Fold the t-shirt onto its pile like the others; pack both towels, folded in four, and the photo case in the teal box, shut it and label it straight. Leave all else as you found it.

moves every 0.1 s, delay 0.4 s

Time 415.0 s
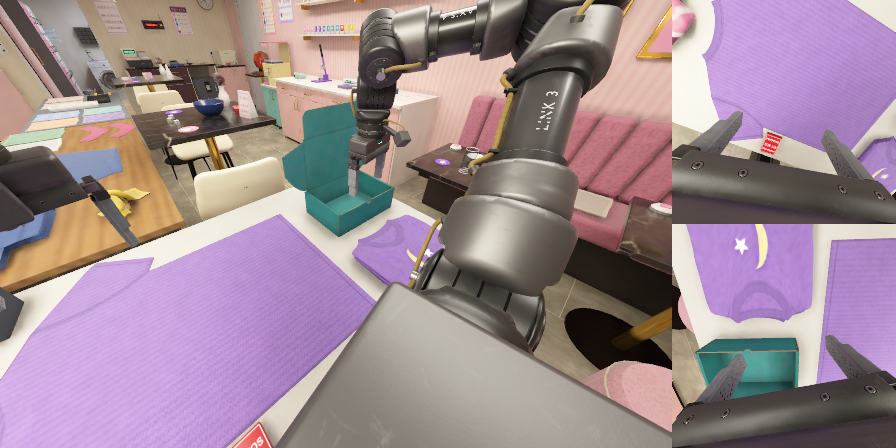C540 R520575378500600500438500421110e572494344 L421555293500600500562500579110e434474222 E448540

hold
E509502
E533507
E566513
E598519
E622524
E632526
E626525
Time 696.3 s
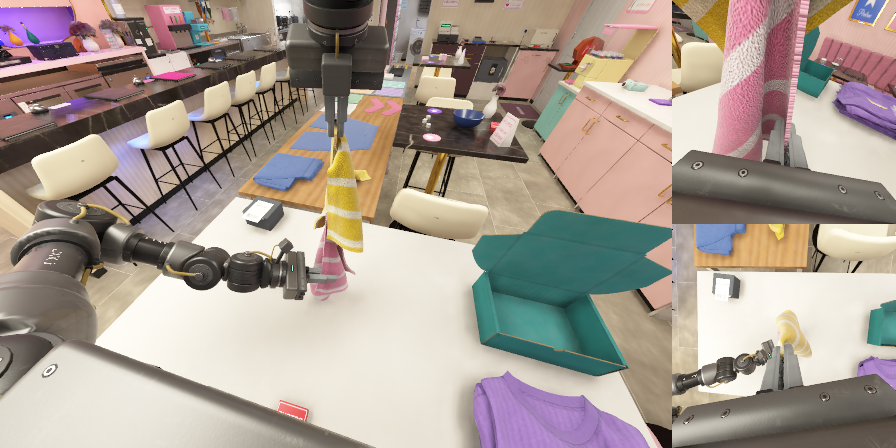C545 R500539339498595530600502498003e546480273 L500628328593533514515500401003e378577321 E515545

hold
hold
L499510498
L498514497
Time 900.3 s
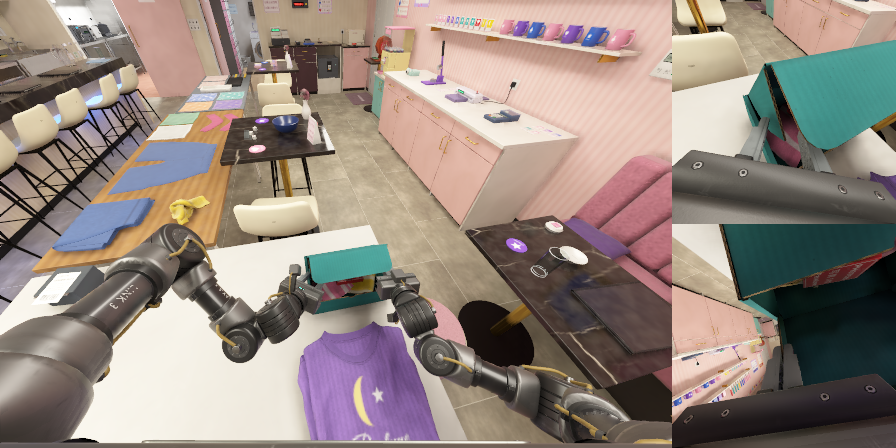C545 R539653354484533593401496485002e606635261 L485653342529554579591509460041e415592319 E500545

hold
hold
hold
L499500496e496508493
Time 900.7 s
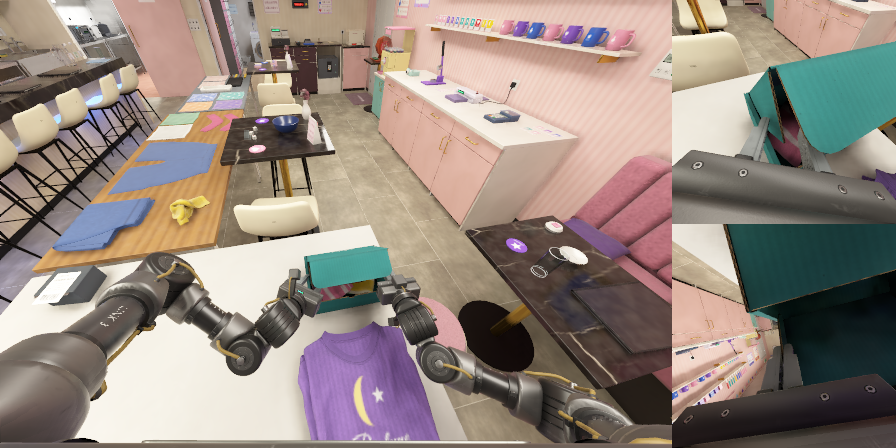C545 R539654354483528594401497483002e607635259 L484654341528553580591511461040e409605310 E500545

L496500493e491517485
L493500488500501499500e485524476
L492499483500502498500e479524472
L490499477500504495500e470519468
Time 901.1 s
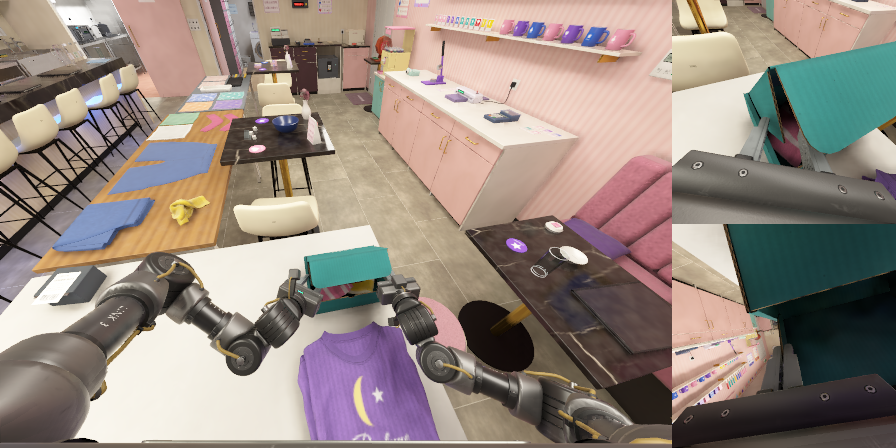C545 R539655354483528594401497483002e607635259 L484654341528553580591511461040e408605310 E500545

L489499473500506493503e462510469
L488499476499508493500e457496476
L488497483498509494500e457482486
L488495490497511497500e456465497
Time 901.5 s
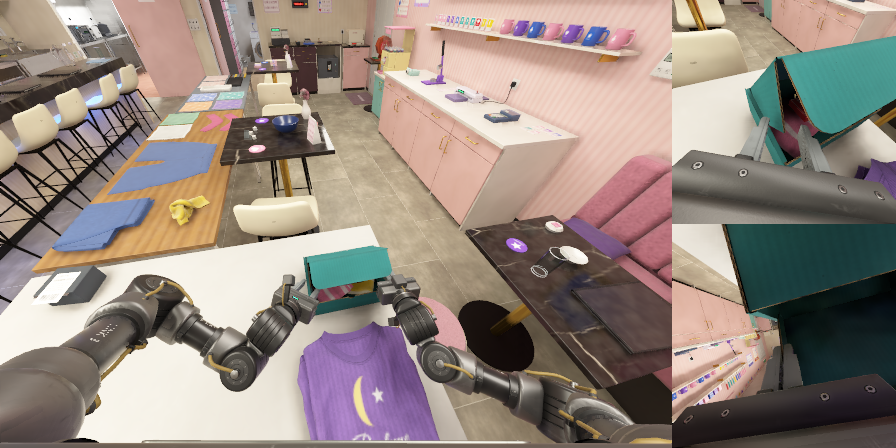C545 R539655354482528594402497483002e607635259 L481654336531552579591509459040e403613302 E500545

L488492495496514500503e457451504
L488487499496516503500e459438511
L488485501495518504500e465434511
L488483503495519505500e471434509
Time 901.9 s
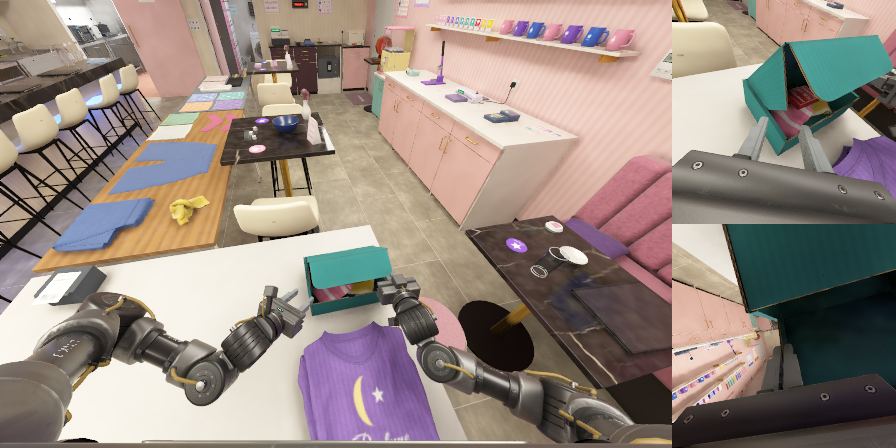C545 R539654354482528594402497483002e608635259 L476653328544551574586500449043e387612292 E500545

L490483504495518506506e479440508
L494481505495517506500e490446511
L498480507495515506503
L502477510494514508500
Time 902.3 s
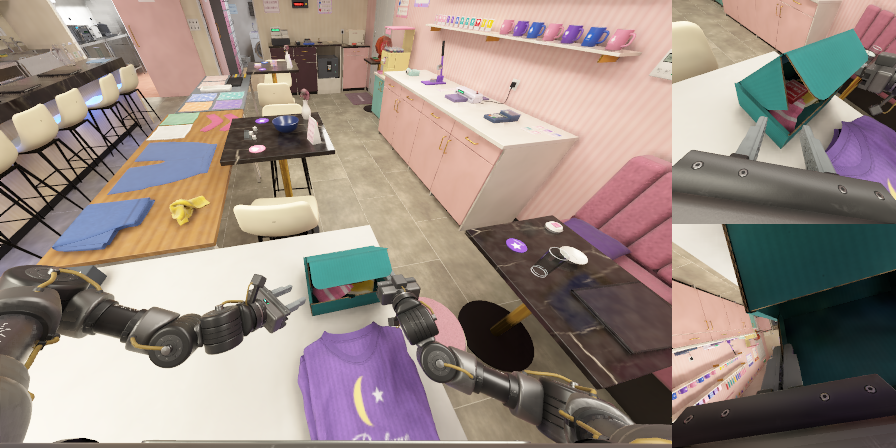C545 R539654354482528594402497483002e608635259 L472648327557556561573500432046e372592295 E500545

L506474513494514510504
L510472515494514511500
L512473516494513512504
L514476516493512512500e539446526
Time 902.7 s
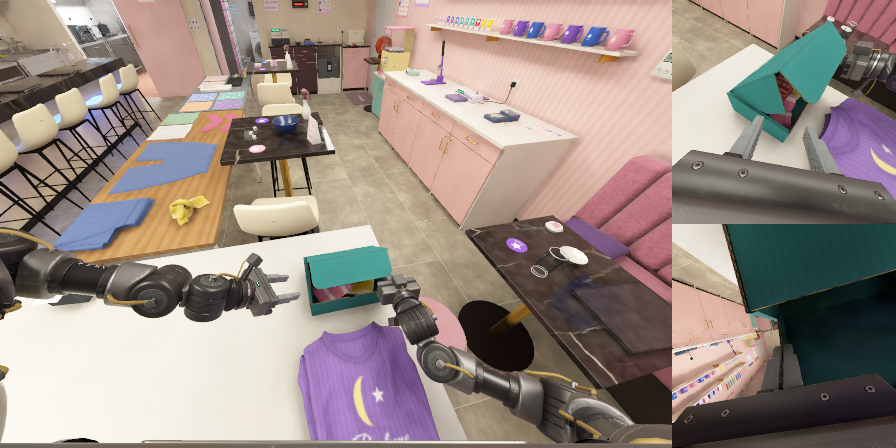C545 R539654354482528594402497483002e608635259 L470641329564563543556500417055e367571298 E500545

L515480515492511512504e543454524
L517486515492510512500
L518493513491508511503
L521499513491507510500
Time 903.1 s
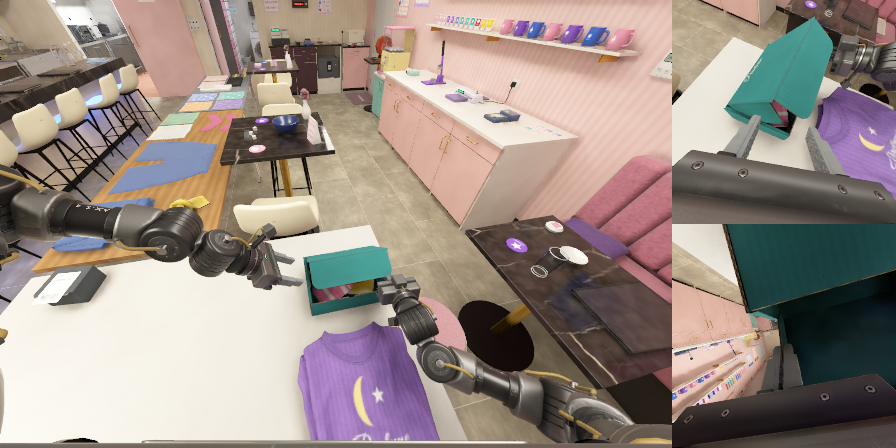C545 R539654354482528594402497482002e608635259 L474630335560575526539500408063e375550308 E500545

L524501513491507510500
L527503514491507512500
L530504514491506513505
L534505514490506513500
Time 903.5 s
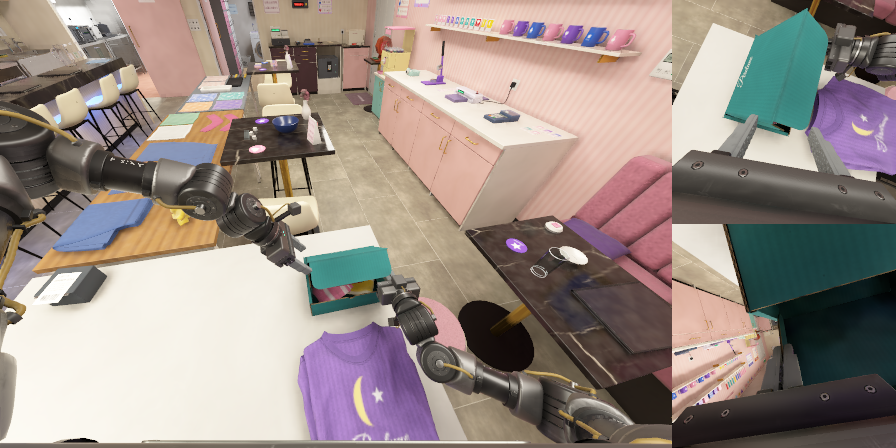C545 R539655354482528594402497483002e607635259 L481626340550586509527494404070e392535317 E500545

L536507514490505513503e579500509
L537509514490504514500
L537510514492503514500
L526507508495502510500
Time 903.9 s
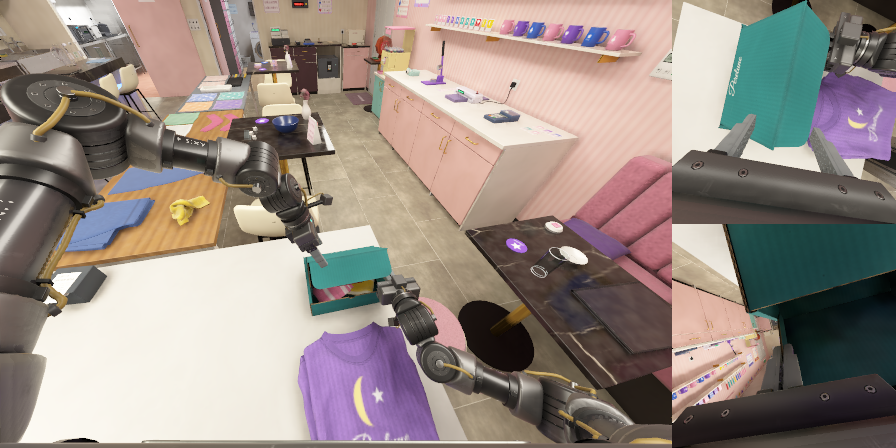C545 R539655354482528594402497483002e608635259 L492627346535593493520485403075e415531324 E500545

L511502503
hold
hold
hold
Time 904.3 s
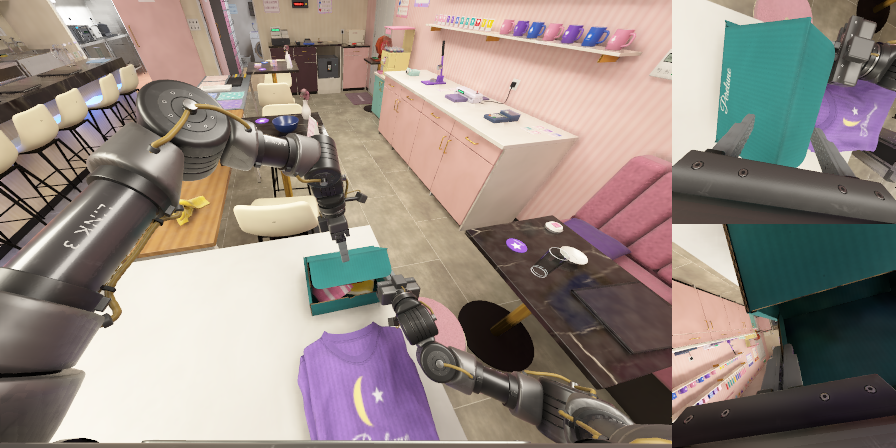C545 R539655353482528594402497483002e607635259 L507631351517596479518476405078e447534326 E500545

hold
L502500500
L502499500
hold
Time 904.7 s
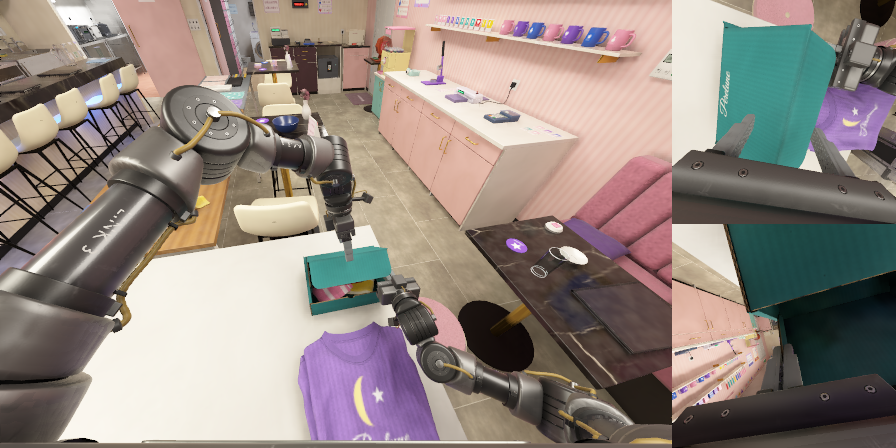C545 R539655354483528594402497483002e608635259 L508631351515596478519476405078e455535325 E500545

hold
hold
hold
L501509497
